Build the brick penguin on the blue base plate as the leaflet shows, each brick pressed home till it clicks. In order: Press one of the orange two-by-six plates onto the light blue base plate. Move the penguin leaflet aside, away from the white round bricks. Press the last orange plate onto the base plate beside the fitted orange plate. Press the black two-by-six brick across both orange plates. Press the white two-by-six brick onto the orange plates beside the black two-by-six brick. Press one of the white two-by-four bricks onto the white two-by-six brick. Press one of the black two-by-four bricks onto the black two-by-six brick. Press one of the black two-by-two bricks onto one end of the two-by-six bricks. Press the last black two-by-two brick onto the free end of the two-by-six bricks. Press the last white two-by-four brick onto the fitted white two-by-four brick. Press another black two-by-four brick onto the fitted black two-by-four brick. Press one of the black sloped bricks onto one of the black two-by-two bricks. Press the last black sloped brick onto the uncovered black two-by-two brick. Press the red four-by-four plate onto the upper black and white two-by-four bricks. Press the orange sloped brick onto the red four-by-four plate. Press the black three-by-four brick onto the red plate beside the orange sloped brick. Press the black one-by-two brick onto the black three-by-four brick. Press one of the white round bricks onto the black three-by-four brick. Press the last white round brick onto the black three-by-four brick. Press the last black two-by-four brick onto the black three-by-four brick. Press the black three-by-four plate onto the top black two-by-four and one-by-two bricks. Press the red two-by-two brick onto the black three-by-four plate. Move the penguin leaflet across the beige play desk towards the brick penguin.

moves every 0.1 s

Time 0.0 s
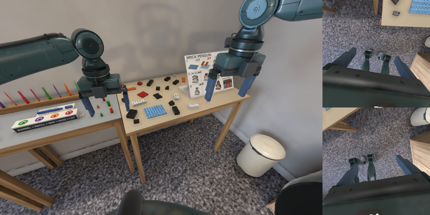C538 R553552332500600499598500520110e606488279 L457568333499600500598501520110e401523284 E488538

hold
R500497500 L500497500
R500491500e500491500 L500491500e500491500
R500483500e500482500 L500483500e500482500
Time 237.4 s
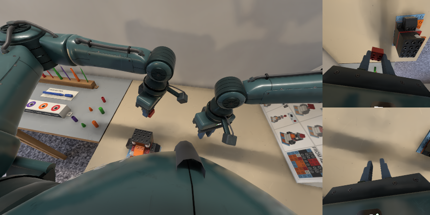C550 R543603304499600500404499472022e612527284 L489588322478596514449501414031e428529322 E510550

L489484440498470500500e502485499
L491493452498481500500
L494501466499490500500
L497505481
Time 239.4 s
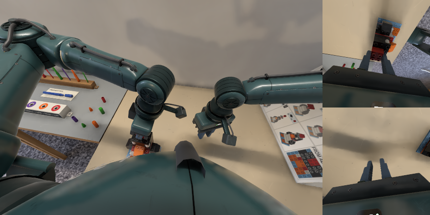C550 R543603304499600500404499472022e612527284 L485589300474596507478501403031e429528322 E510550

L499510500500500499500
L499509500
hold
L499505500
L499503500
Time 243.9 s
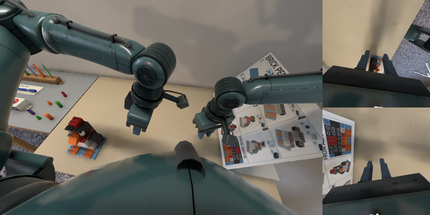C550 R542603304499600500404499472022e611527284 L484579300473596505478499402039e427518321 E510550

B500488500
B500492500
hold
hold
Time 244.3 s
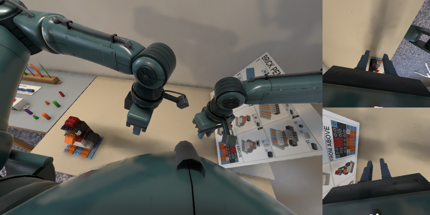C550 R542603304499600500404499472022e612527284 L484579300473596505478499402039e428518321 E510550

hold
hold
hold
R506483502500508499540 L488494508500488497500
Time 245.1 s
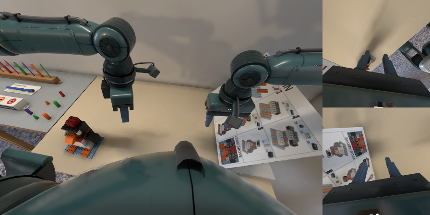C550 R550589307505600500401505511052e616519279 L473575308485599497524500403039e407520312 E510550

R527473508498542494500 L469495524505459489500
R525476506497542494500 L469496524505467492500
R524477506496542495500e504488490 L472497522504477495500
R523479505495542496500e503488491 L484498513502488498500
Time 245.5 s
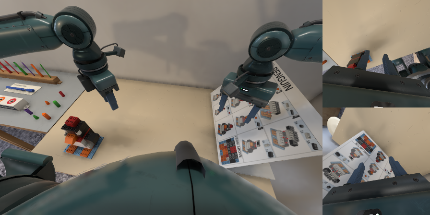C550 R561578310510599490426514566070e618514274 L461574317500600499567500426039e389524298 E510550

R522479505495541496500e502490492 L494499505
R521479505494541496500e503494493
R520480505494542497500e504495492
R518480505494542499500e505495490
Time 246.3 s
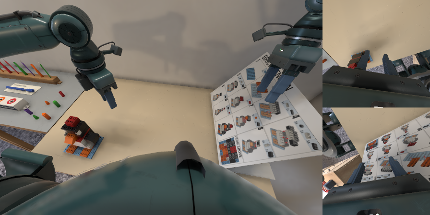C550 R578559315485594471544533584070e622509265 L459573319500600500569500428039e388525297 E510550

R518478508495541503500e508499485
R519478509496541505500e509500483
R520477511496541506500e509500482
R522476512496542506500e509500481
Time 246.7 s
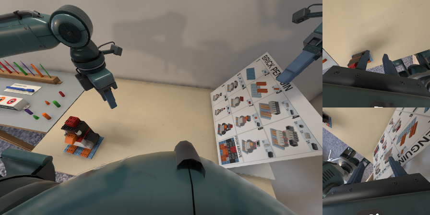C550 R587550319463591481580542542070e626509258 L459573319500600500569500428039e388525297 E510550

R525476514497542505500e508500480
R532481516499542505500
R534491517500539506500
R525510512500527504500
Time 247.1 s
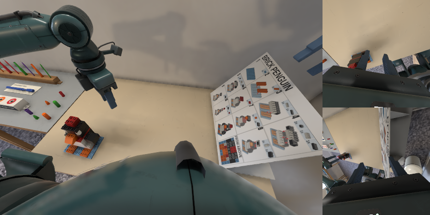C550 R600544326451587506586549491070e630511250 L459573319500600500569500428039e388525297 E510550

R510523505500513502500
R502519501
R500507500
hold
R499500500500500500500
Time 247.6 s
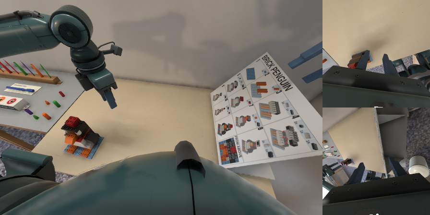C550 R601550326451587509585550485070e632515247 L459573319500600500569500428039e388525297 E510550

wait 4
L501499500
hold
hold
hold
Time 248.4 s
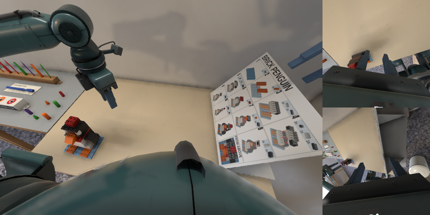C550 R601550326451586509585550485070e632515247 L459573319500600500569500428039e388525297 E510550

R500509500
R500519500
R501524500e502505497
R501523500e501502499
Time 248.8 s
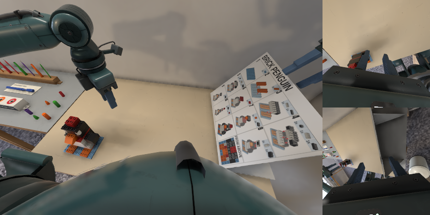C550 R601556326450586509585550485070e633516247 L459573319500600500569500428039e388525297 E510550

R500521500e502506499
R500518500e502507499
R500511500e501504500
hold
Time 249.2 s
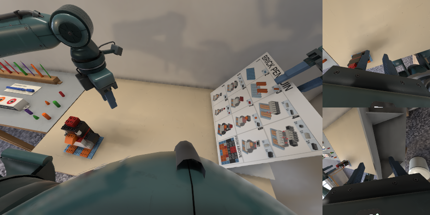C550 R601563326450586509585550485070e633518246 L459573319500600500569500428039e388525297 E510550

hold
R500500500500500500460
R500500500500500500460
R500500500500500500460
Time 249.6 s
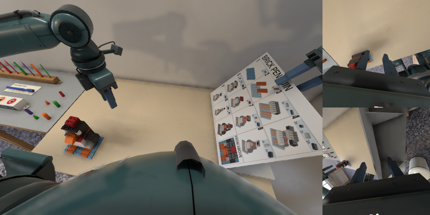C550 R601564326451586509585550485060e633518246 L459573319500600500569500428039e388525297 E510550

R500500500500500500460
R500500500500500500460
R500500500500500500463
hold
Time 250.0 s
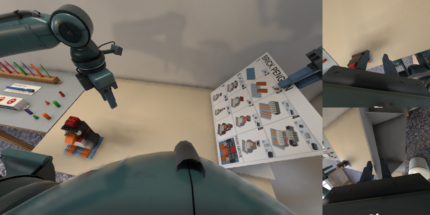C550 R601564326451586509585550485019e633518246 L459573319500600500569500428039e388525297 E510550

hold
hold
hold
hold
hold
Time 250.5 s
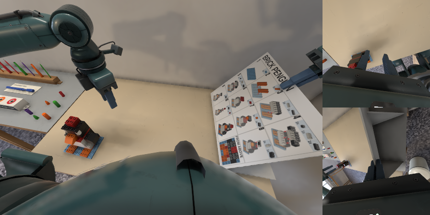C550 R601563326451586509585550485003e633518246 L459573319500600500569500428039e388525297 E510550

R501495500
R501488500
R498475500
R494468500500499501500
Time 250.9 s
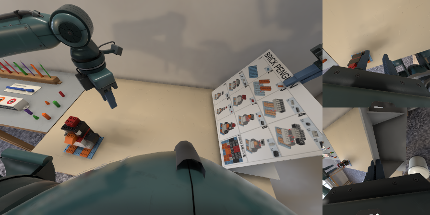C550 R601559326451587508586550485003e633517247 L459573319500600500569500428039e388525297 E510550

R484473500501492501500
R474485498501485501500e493488513
R472493498500482501500
R474497498500482500500
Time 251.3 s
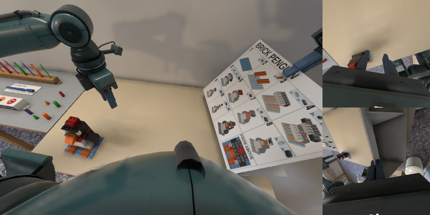C550 R593551326450586501586550498003e630513252 L459573319500600500569500428039e388525297 E510550

R477499498500481500500
R479500498500481501500
R480499498500481501500
R481499498501481501500
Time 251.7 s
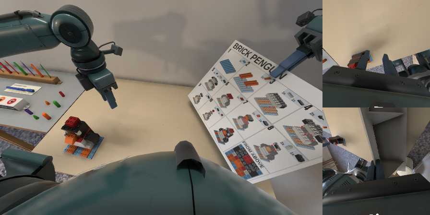C550 R583551325452586485583550525003e626511260 L459573319500600500569500428039e388525297 E510550

R482499497501481500500e489494516
R483500497500481500500
R482499498499481500500
R482499498499481501500
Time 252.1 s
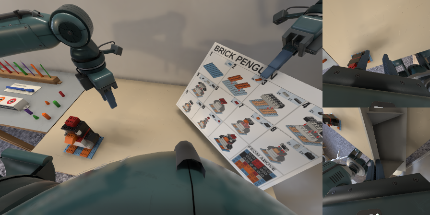C550 R575551324458587472572550548003e621509267 L459573319500600500569500428039e388525297 E510550

R483499498500481501500
R483500498500481501500
R483499499500482500500e484495517
R483499499500482500500e483494517
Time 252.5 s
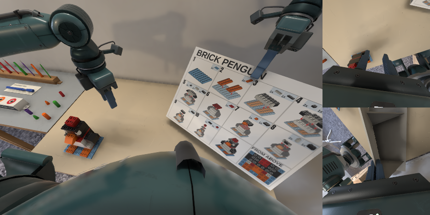C550 R568551323467586462556550566003e615508275 L459573319500600500569500428039e388525297 E510550

R482499498500481500500
R481500498500481500500
R479499499499481501500
R478500500499481501500
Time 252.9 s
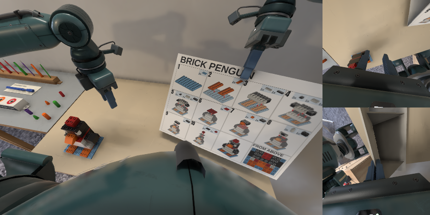C550 R560551322480587454534550579003e607507282 L459573319500600500569500428039e388525297 E510550

R477508500500482500500
R478516499500485500500e482502515
R486523499499491500500e490507510
R495527500e497510506
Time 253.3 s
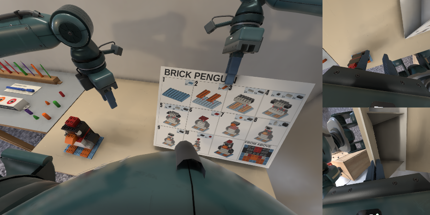C550 R552556322490587451517550585003e601509288 L459573319500600500569500428039e388525297 E510550

R500522500
R500512499
hold
hold
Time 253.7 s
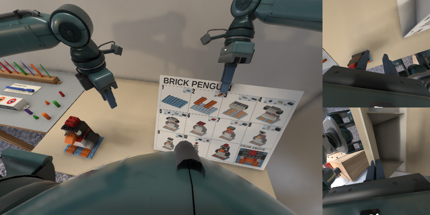C550 R551563322490586451516550585003e601511289 L459573319500600500569500428039e388525297 E510550

R500501500
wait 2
R500502500500500500540
R500502500500500500540
R500501500500500500540
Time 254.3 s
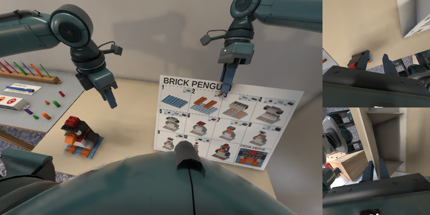C550 R551564322490586451516550585021e601511289 L459573319500600500569500428039e388525297 E510550

R500500500500500500540
R500499500500500500540
R500499500500500500535
hold
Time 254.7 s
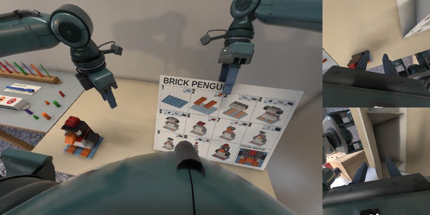C550 R551564322490586451516550585057e601511289 L459573319500600500569500428039e388525297 E510550

hold
hold
hold
R500493500
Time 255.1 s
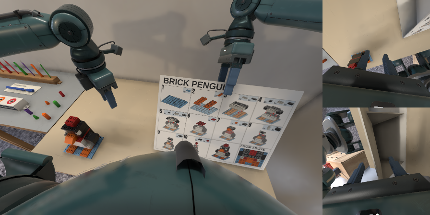C550 R551563322490586451516550585070e601511289 L459573319500600500569500428039e388525297 E510550

R500479500
R500468500
R500464499e495483496
R500472499
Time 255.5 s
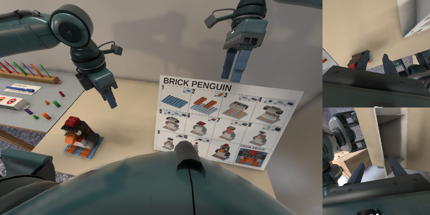C550 R551551322490587451516550585070e600507288 L459573319500600500569500428039e388525297 E510550

R500487500
hold
R500500500
hold
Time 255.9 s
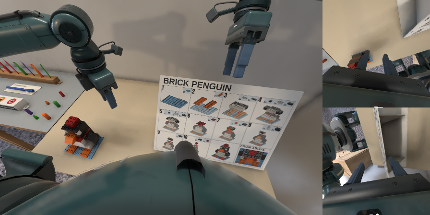C550 R551549322490586451516550585070e599505287 L459573319500600500569500428039e388525297 E510550

R508498500503501499540 L500500500500500500540
R524494502507503498500 L500500500500500500540
R541492504514507497500 L500500500500500500540
R553494506521510495500e538493461 L500500500500500500540
